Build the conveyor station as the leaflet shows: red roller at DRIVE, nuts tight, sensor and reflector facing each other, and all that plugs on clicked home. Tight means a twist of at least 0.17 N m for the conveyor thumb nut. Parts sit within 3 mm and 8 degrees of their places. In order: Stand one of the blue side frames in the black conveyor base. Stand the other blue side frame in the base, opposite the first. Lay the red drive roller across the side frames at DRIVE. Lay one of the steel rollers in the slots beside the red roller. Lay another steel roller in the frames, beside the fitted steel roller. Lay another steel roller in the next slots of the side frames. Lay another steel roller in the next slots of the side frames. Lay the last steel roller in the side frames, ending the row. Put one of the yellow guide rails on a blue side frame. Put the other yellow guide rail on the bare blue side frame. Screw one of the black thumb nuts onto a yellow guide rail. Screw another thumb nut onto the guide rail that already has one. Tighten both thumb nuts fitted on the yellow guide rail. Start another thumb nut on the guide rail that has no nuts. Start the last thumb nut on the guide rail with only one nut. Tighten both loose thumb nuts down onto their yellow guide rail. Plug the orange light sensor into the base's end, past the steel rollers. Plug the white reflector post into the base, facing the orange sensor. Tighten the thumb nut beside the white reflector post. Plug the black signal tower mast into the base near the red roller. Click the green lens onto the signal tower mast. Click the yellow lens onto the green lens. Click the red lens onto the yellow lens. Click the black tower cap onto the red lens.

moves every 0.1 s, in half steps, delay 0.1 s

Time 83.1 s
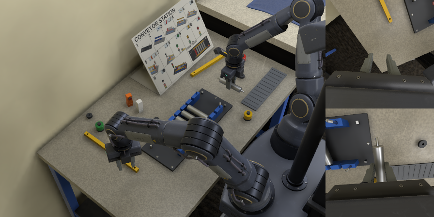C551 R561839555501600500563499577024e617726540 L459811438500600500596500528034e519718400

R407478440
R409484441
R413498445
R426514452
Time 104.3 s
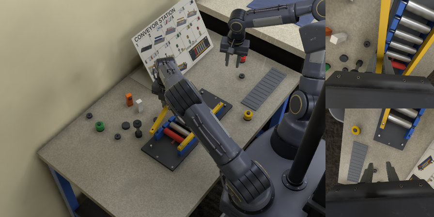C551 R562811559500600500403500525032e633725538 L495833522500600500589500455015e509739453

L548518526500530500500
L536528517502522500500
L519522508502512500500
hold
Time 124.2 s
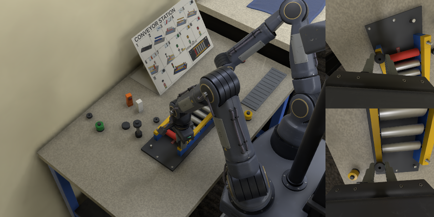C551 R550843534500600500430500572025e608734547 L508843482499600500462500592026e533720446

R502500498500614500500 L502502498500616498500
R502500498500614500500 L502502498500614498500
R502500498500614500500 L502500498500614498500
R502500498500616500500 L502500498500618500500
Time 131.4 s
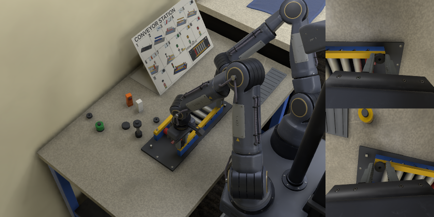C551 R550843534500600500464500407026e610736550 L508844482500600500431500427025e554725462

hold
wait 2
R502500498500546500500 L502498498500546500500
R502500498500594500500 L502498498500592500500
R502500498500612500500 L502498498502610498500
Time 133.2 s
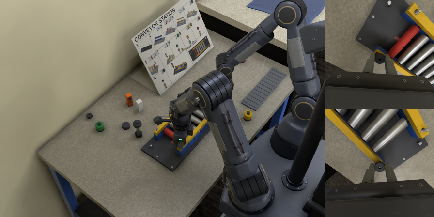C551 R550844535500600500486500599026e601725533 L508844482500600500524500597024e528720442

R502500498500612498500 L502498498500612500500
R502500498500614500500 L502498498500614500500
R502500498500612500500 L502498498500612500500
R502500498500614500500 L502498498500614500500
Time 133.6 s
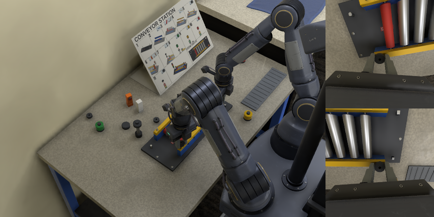C551 R550844535500600500564500577026e597722527 L508844482500600500588500548024e520722437

R502500498500614500500 L502498498500614498500
R502500498500614500500 L502498498500614498500
R502500498500612500500 L502498498500612500500
R502500498500612500500 L502498498500612500500
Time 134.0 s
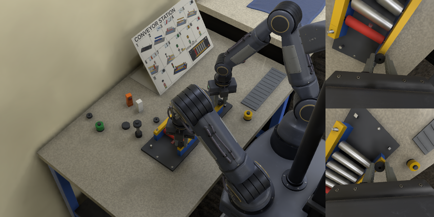C551 R550844535500600500600500504026e593720520 L508844482500600500594500467024e514724433

R502500498500612500500 L502498498500612498500
R502500498500614500500e477500470 L502498498498614498500
R502500498500614500500 L500498498500614500500
R502500498500614498500 L500498498500614500500
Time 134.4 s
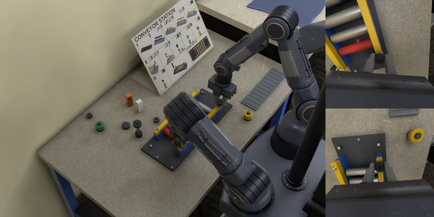C551 R550844535500600500571500430026e589720513 L508844482500600500540500408024e508727429

R502500498500614498500 L500498498500614500500
R502500498500612500500 L500498498500614500500
R502500498500614500500 L500498498500614500500
R502500498500612498500e457516443 L500498498500612500500
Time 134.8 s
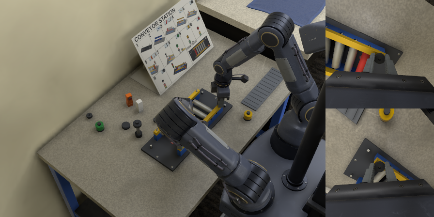C551 R550844535500600500495500400026e583720504 L508844482500600500458500409024e502731425

R502500498500604498500e445526424 L500498498500604500500
R502500498500568500500e457524441 L500498498500570500500
R502500498500526500500
hold
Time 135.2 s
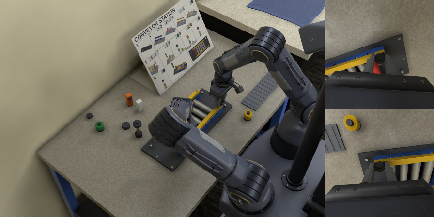C551 R550844535500600500432500427026e575724492 L508844482500600500409500458024e498735423

hold
R502500498500498500510 L500498498500500500510
R502500498500498500506 L500498498500498500507
hold
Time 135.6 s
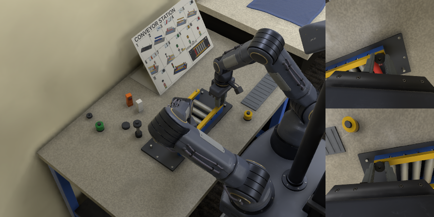C551 R550844535500600500430500428028e574724491 L508844482500600500408500460027e497735422

hold
L504500500500500500500
hold
R500498500500492500500 L504500500500492500500
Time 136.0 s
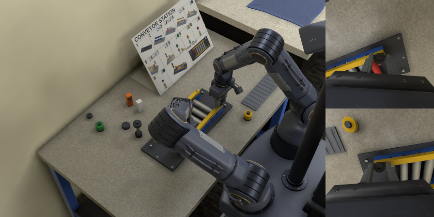C551 R550844534500600500431500428032e574724491 L507844482500600500409500459031e498735422

R500498500500454500500e500500502 L502498500500454500500
R502500500500412500500 L502498500500412500500
R504500500500390500500 L502498500500390500500
R504498500500386502500 L502498500500386500500
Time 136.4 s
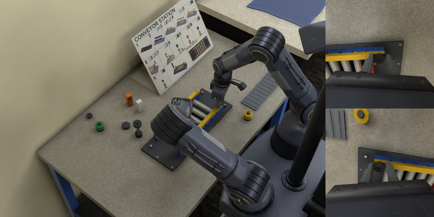C551 R550844534501600500467500406032e575723493 L508844482500600500434500425031e500733424

R502498500500386502500 L502498500500386500500
R500498500500386500500 L502498498500384502500
R500498500500386500500 L502498500500386502500
R502498498500388500500 L502498500500388500500
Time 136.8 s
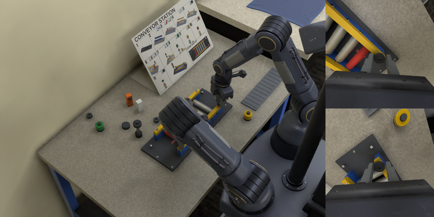C551 R550844534501600500547500412032e581721502 L508844482500600500511500401031e505729427

R504498498500386500500 L502500500500386500500
R502498500500388500500 L502500498500388500500
R502500500498386500500 L502498498500386500500
R502500500498386500500 L502498500500386500500
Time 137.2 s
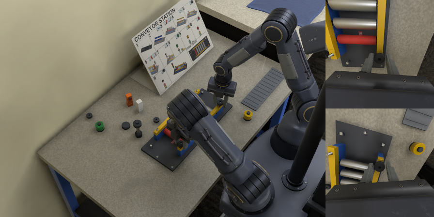C551 R550844534500600500597500477032e587720510 L508844482500600500581500442031e511726431

R502498500500388500500 L500498500498386500500
R502498498500388502500 L500498498498388500500
R502498498500386500500 L502498498500386500500
R500498500500388500500 L502500500500386500500
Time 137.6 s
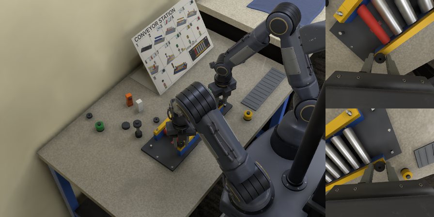C551 R550844534500600500583500556032e592720519 L507844482500600499598500521031e517723435

R500500498500386500500 L502500500500386500500
R502500498500386500500 L502498500500386502500
R502498498500386500500 L502498498500386502500
R502498500500388500500 L502500498500388500500
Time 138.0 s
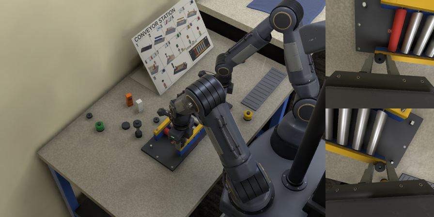C551 R550844534500600500513500599032e596722526 L508844482500600500549500587031e524721440

R502498500500388500500 L502500498500388500500
R500500498500386500500 L500498498500386500500
R500500498500386500500 L502498498500386500500
R502500498500386500500 L502498500500386500500
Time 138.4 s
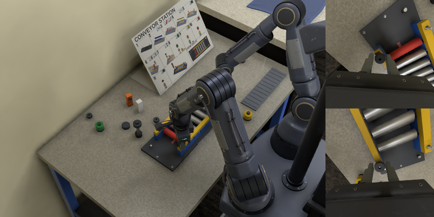C551 R550844534500600500437500577032e600724532 L508844482500600500470500595031e531720445

R502498500498386500500 L502500500500386502500
R502498498500386500500 L500500498500386502500
R500498498500384502500 L500498498500386500500
R502500498500388500500 L502498498500388500500
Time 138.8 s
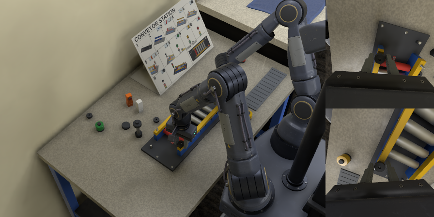C551 R550844534500600500400500504032e603727538 L508844482500600500409500541031e540721451

R502500500500388500500 L502500498500388500500
R500498498500384500500 L502500498500386500500
R500498498500386500500 L500498498500388500500
R500498498500392500500e517526533 L500498498500392500500
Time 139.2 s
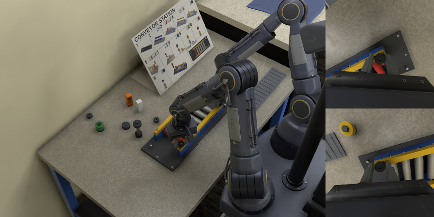C551 R550844534500600500429500429032e606731543 L508844482500600500408500461031e549723458

R502500498500432500500 L500500500500432502500
R502500498500476500500 L502500500498476500500
L502500498500496500500
R500498498500500500484 L500498496500500500485
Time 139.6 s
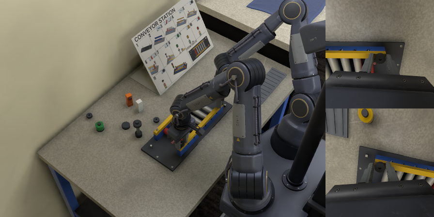C551 R550844535500600500464500407032e608734547 L508844482500600499432500427031e555726463

hold
hold
hold
hold
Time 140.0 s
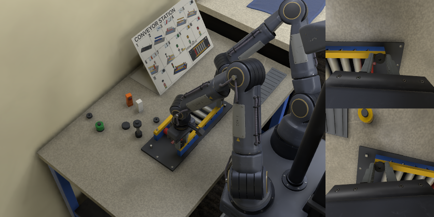C551 R550844534501600500464500407025e608734547 L508844482500600500432500427027e555726462

hold
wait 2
R502498498500546500500 L502500498500546500500
R502498498500594500500 L502500498500594500500
R502498498500612500500 L502500498500612500500
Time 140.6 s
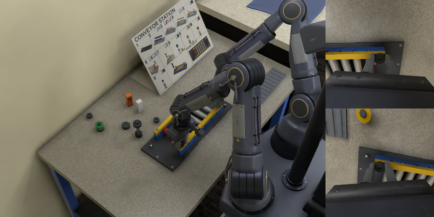C551 R550844534500600500452500412025e608734547 L508844482500600499423500436026e554725461

R502498498500614500500 L502500498500614498500
R502498498500614500500 L502500498500614498500
R502498498500612500500 L502500498502612498500
R502498498500614500500 L502500498502612498500
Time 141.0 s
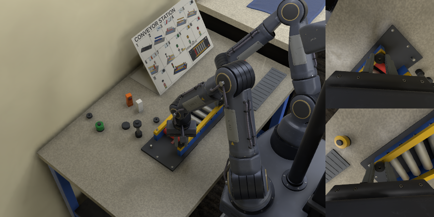C551 R550844534500600500403500476025e605730542 L508844482499600499401500514026e545722455

R502498498500612500500 L502500498500612498500
R502498498500614498500 L502500498500614498500
R502498498500614498500 L502500498500614498500
R502498498500616498500 L502500498500614498500
